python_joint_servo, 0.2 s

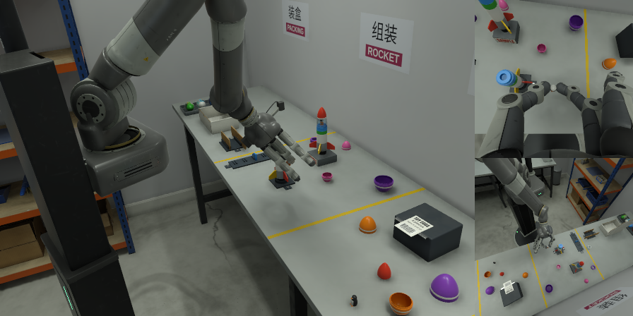R joints 50 42 44 141 55 -50 53, 529 -106 156, 53 -23 -82, -31 -95 6, 9, tips 0 -18 175, 30 105 172, 0 14 178, -30 101 173. Torso joints 871. Camera -237 -929 742, 51 73 -46, 78 -61 -10
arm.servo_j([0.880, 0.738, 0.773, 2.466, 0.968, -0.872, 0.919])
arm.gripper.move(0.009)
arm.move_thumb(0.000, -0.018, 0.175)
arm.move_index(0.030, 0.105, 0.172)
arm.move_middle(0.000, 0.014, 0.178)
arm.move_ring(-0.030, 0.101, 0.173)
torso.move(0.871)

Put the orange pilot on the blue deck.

arm.servo_j([0.820, 0.704, 0.812, 2.430, 1.007, -0.795, 0.805])
arm.gripper.move(0.000)
arm.move_thumb(0.000, -0.013, 0.174)
arm.move_index(0.030, 0.111, 0.168)
arm.move_middle(0.000, 0.007, 0.175)
arm.move_ring(-0.030, 0.100, 0.174)
